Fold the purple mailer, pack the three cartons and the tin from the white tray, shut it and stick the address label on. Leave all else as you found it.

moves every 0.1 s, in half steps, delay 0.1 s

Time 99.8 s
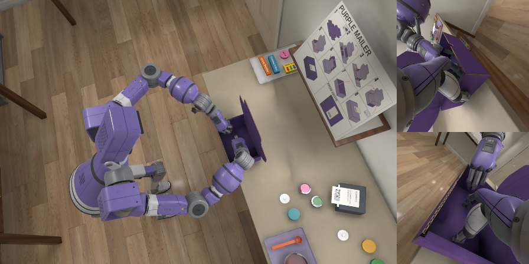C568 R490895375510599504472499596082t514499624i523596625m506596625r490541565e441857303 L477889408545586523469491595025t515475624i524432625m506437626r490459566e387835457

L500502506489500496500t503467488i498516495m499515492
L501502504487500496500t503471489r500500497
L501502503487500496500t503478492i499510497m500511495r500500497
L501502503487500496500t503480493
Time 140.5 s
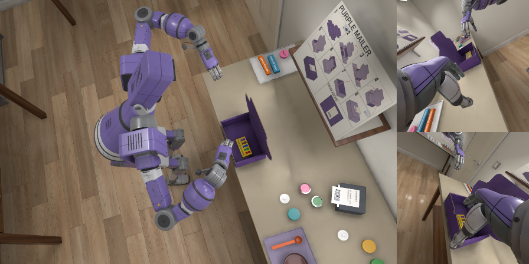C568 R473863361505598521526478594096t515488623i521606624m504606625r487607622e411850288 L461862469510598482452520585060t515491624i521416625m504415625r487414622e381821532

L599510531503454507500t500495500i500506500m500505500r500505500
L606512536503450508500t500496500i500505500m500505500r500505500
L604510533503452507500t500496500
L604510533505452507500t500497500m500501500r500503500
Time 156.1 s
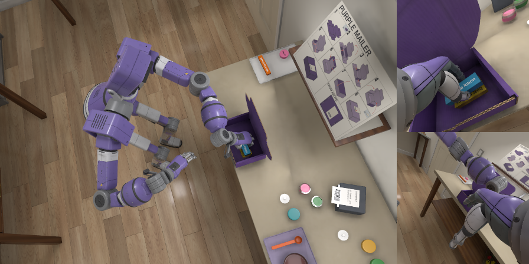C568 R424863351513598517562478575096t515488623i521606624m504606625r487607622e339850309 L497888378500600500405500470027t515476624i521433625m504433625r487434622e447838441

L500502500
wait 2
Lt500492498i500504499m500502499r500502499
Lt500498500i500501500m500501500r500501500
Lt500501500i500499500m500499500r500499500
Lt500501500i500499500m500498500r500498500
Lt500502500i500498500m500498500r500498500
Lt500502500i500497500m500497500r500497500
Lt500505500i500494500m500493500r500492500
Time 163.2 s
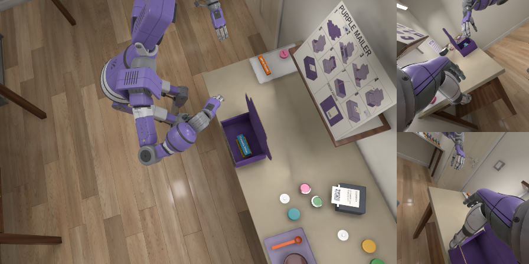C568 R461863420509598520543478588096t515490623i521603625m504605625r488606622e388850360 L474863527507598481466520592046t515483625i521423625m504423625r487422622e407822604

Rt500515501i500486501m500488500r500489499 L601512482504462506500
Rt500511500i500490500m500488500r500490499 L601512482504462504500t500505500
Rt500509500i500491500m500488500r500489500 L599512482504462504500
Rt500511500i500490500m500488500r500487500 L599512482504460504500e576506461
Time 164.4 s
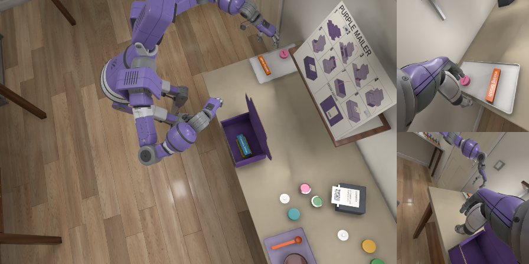C568 R462863420509598520543478588034t515522624i521570625m504572625r488572622e388850360 L539871514502600496406503534061t515491625i521415625m504415625r487415622e454829568

L595514484504462504500
L587522484504466504500
L562540489504476502500
L530558495504488500500
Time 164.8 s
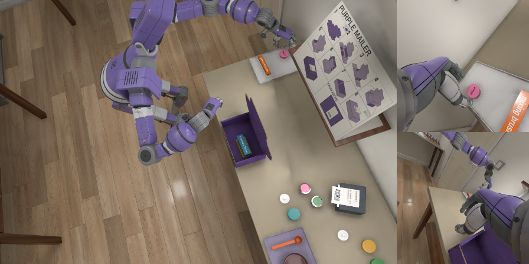C568 R462863420509598520543478588035t515522625i521572625m504572625r488572622e388850360 L556876510499600499401499511061t515491625i521415625m504415625r487415622e464828545

L512550501
hold
hold
hold
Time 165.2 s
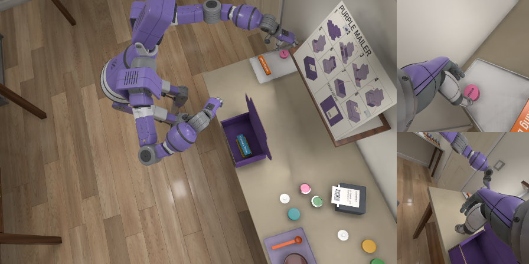C568 R462863420509598520543478588035t515522625i521572625m504572625r488572622e388850360 L558882511500600500400500509061t515491625i521415625m504415625r487415622e464831541

hold
L500502500
hold
L500502498
hold
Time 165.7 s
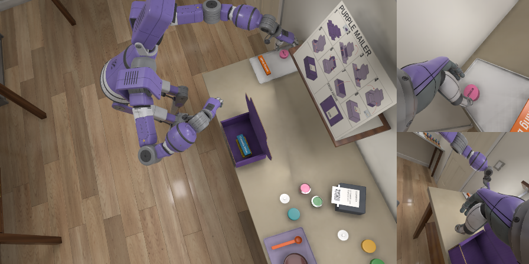C568 R462863420509598520543478588035t515522625i521572625m504572625r488572622e388850360 L558882511500600500400500509061t515491625i521415625m504415625r487415622e464831541

hold
hold
L498516498
L498534498500498498500
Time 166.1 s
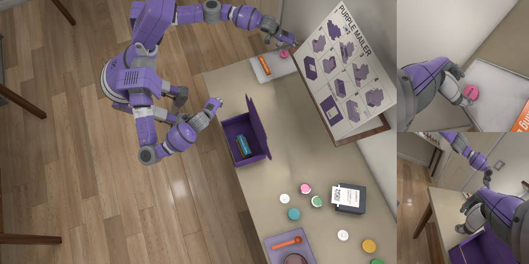C568 R462863420509598520543478588035t515522625i521572625m504572625r488572622e388850360 L557884510500600500400500509061t515491625i521415625m504415625r487415622e464831541

L500538498
L500534500
L500532500
L500530500
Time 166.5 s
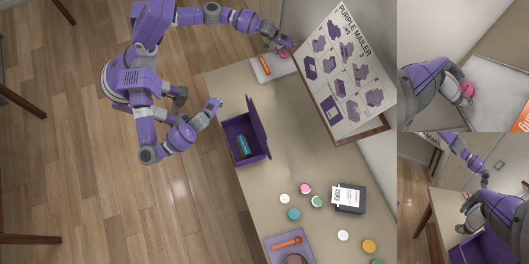C568 R462863420509598520543478588035t515522625i521572625m504572625r488572622e388850360 L557892510500600500400500508061t515491625i521415625m504415625r487415622e463835539

L500518502
hold
L500500500
hold
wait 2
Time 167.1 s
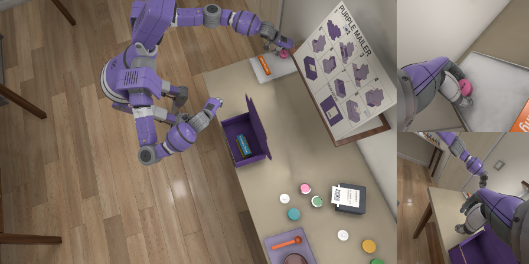C568 R462863420509598520543478588035t515522625i521572625m504572625r488572622e388850360 L557894510501600500400501508061t515491625i521415625m504415625r487415622e463837539

hold
L500498502
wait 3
Lt500495500i500505500m500505500r500505500
hold
Li500505500m500505500r500505500
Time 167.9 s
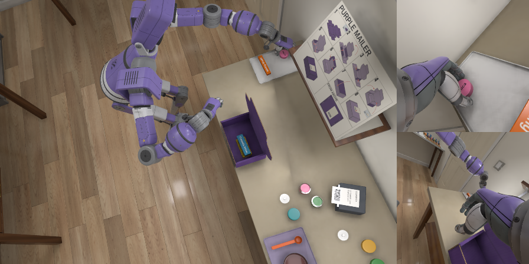C568 R462863420509598520543478588035t515522625i521572625m504572625r488572622e388850360 L557894510501600500400501508056t515489625i521418625m504417625r487418622e463837539

Lt500496500i500505500m500505500r500505500
Lt500496500i500505500m500505500r500505500
Lt500496500i500505500m500505500r500506500
Lt500496500i500505500m500502500r500506500
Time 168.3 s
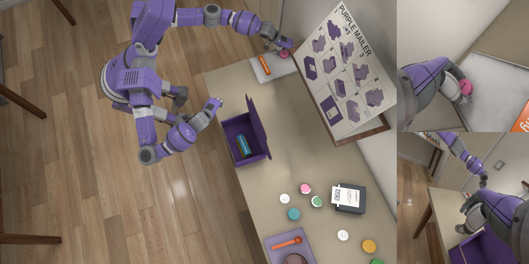C568 R462863420509598520543478588035t515522625i521572625m504572625r488572622e388850360 L557894510501600500400501508046t515485625i521424626m504423625r487424622e463837539

Lt500500499i500501500m501500500r500505500
Lt500495499i500502499m500501499
Lt500490499i500504499m500503499
Lt500487498i499506499m500504499
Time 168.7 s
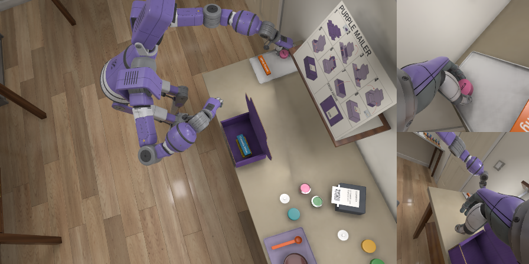C568 R462863420509598520543478588035t515522625i521572625m504572625r488572622e388850360 L557894510501600500400501508045t515485624i521425625m504424625r487430622e463837539

hold
R515502517498506500500 Li500508499m500505499r500501500
R542506550496514502500 Lt501489499i500508499
R561510573496520504500 L500500500
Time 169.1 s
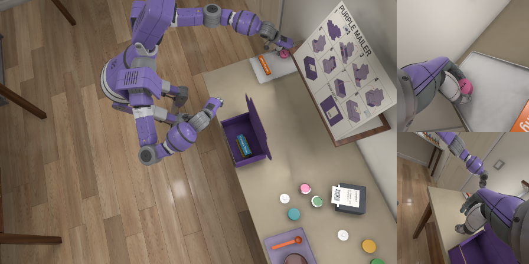C568 R464863423509598519546479586035t515522625i521572625m504572625r488572622e394850361 L557894510501600500400501508043t515483624i521426625m504424625r487430622e463837539

R566510581496522504500
R566508581496522504500 L500486500
R568508583496524502500 L500460500
R568508581496524502500 L496440500500502500500e499466526
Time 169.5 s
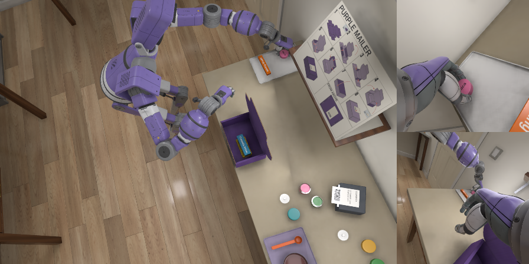C568 R479865439507599514560484579035t515522625i521572625m504572625r488572622e415857372 L557892510500600500400501508043t515483624i521426625m504424625r487431622e463835540

R568510583496524504500 L486432503500506500500
R568510583496522504500 L464440508498514498500
R564510581496522502500 L436460513496524498500
R563508579496522502500 L415474516496532496500
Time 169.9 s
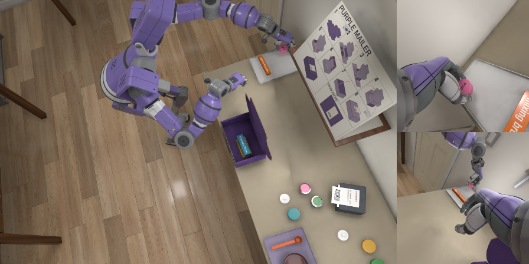C568 R494868457506599510573489568035t515522625i521572625m504572625r488572622e433859389 L552878511502600499401502516043t515483624i521426625m504424625r487431622e460830556

R563510579496522502500 L403480516496536496500
R568510583496524504500 L397480518496538496500e436498601
R568510583494524504500 L397484520494538496500e432494591
R568510583494522502500 L399482518494538496500e431492579
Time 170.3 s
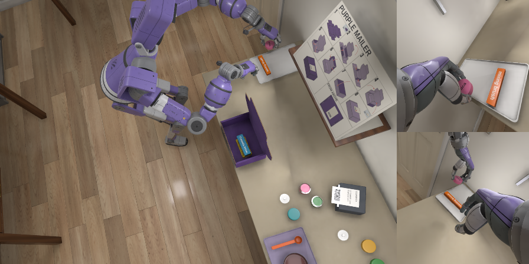C568 R508870473504600506583494555035t515522625i521572625m504572625r488572622e446856408 L531874515505600496409507541043t515483624i521426625m504424625r487431622e447830578

R568512583496522502500 L399482518496540496500
R566514581496524502500 L399482518496540496500
R563516579496522504500 L399484518494538496500
R553530566498518502500e518460581 L401484518494538496500
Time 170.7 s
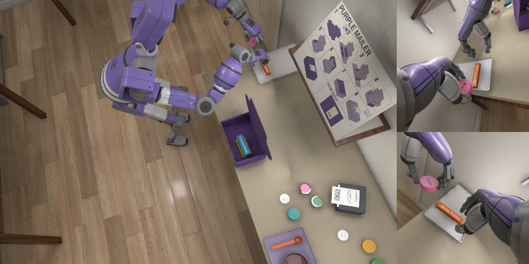C568 R523872491501600501591499540035t515522625i521572625m504572625r488572622e454849430 L510870520508599491425512565043t515483625i521426625m504424625r487431622e432829592

R532554539498512500500e508476538 L401482518496538496500
R515558515e500496508 L401480518496540496500
R504534504e498504498 L401480516494540496500
L401482518494538496500
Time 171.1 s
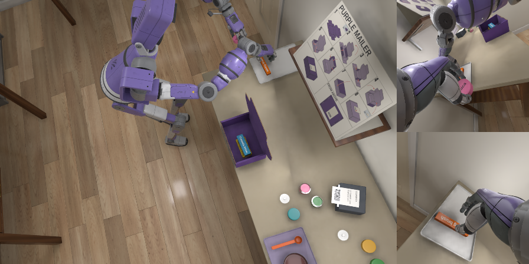C568 R529882498500600499594500534035t515522625i521572625m504572625r488572622e455846436 L488866524508599485447517583043t515483625i521426625m504424625r487431622e415825601

L403482518496536496500
L421486515496532496500
L460492508
hold
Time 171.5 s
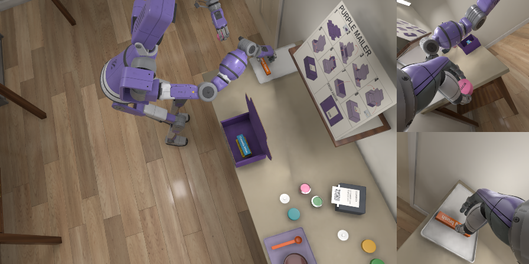C568 R529882498500600500594500534035t515522625i521572625m504572625r488572622e455846435 L469862528508598481469521593043t515483625i521426625m504424625r487431622e402821605

hold
hold
R498518500
R498536500
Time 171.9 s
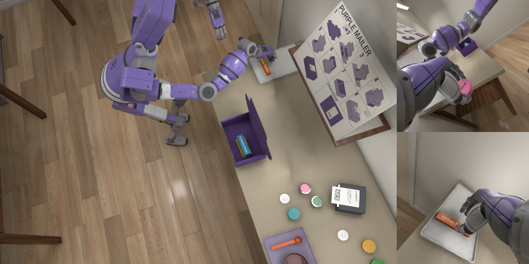C568 R529882498500600500594500534035t515522625i521572625m504572625r488572622e455847435 L469862528507598480469521593043t515483625i521426625m504424625r487431622e403821605

R498540500
R500534500
R500534500
R500532500
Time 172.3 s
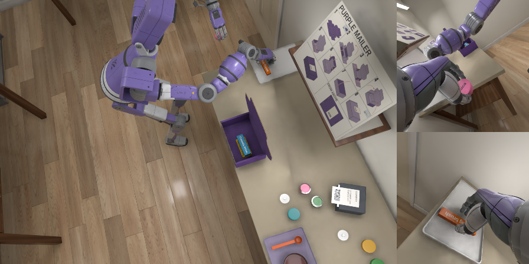C568 R529891498500600500594500534035t515522625i521572625m504572625r488572622e453850436 L469862528507598480469521593043t515483625i521426625m504424625r487431622e403821605

R500518500
R500506500
R500500500
hold
Rt500504500i500499501m500497500r500497500
Rt500506500i500496501m500495500r500495500
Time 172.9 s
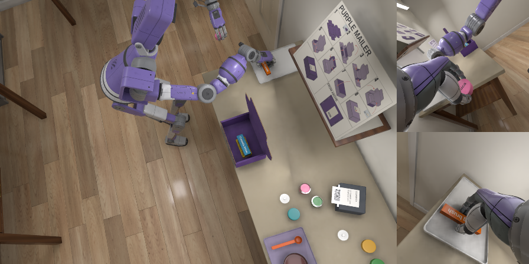C568 R529894498500600500594500534035t515522625i521572625m504572625r488572622e453851436 L469862528507598480469521593043t515483625i521426625m504424625r487431622e403821605

Rt500506500i500495500m500495500r500495500
Rt500506500i500493500m500494500r500495500
Rt500505500i500493500m500495500r500495500
Rt500503500i500494500m500494500r500495500
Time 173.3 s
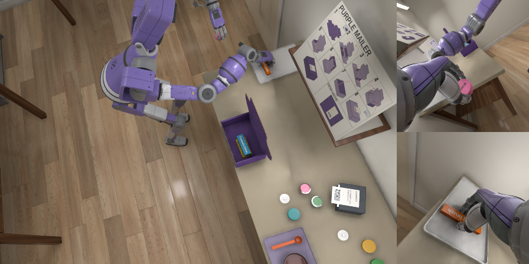C568 R529894498500600500594500534022t515529625i521566626m504566626r488566622e453851436 L469862528507598480469521593043t515483625i521426625m504424625r487431622e403821605

Rt500504498i500498499m500499499r500494500
Rt500510497i500497498m500499499r500499500
Rt501515496i500495498m500499499r500499500
Rt500514496i500493498m500497499r500498499
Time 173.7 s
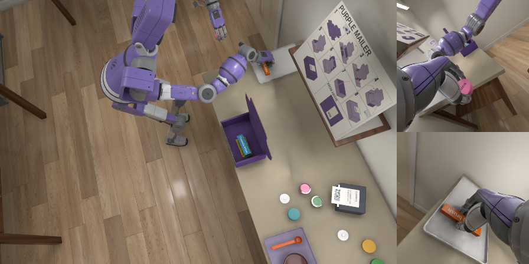C568 R529894498500600500594500534020t516529625i521565625m504564625r487563622e453851436 L469862528507598480469521593043t515483625i521426625m504424625r487431622e403821605

hold
hold
hold
hold
R500496500
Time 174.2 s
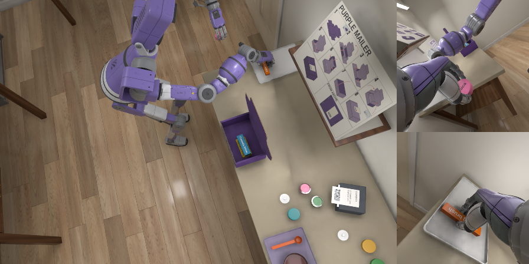C568 R529894498500600500594500534019t516530624i521565625m504564625r487563622e453851436 L469862528507598480469521593043t515483625i521426625m504424625r487431622e403821605

R500472500
R500446498
R494436492502498500500
R485436483502494500500
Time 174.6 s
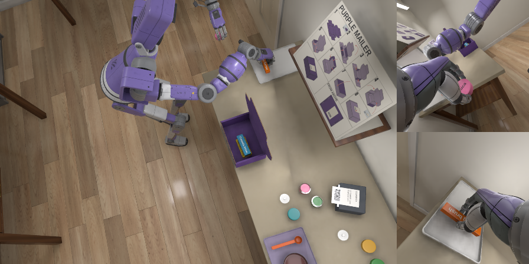C568 R528885497500600500594499535019t516530624i521565625m504564625r487563622e454848434 L469862528507598480469521593043t515483625i521426625m504424625r487431622e403821605

R466450457502488498500e501498432
R447468436504482498500t499512497
R437480423504478498500
R437484421504478498500
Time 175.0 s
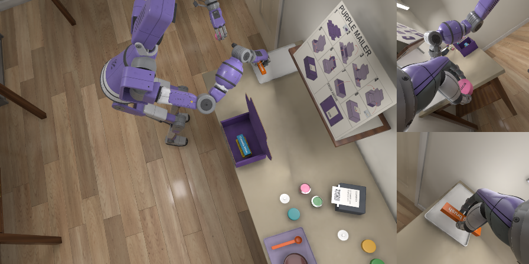C568 R518876485503600503589496546019t516530625i521565625m504564625r487563622e451851416 L469862528507598480469521593043t515483625i521426625m504424625r487431622e403821605

R435486421504478498500
R435484421504478496500
R434484419504476496500
R437486421504478498500
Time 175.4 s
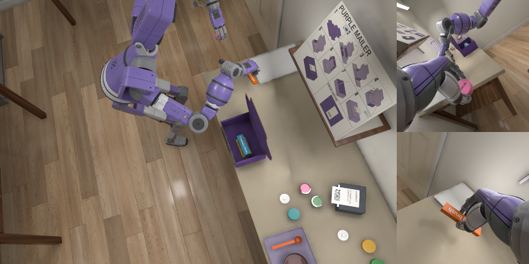C568 R504873468506600506580491560019t516530625i521565625m504564625r487563622e440854394 L469862528507598480469521593043t515483625i521426625m504424625r487431622e403821605

R437486421504478498500e440490410
R435484421504478498500e432482411
R435484421504478498500
R434484419506476498500
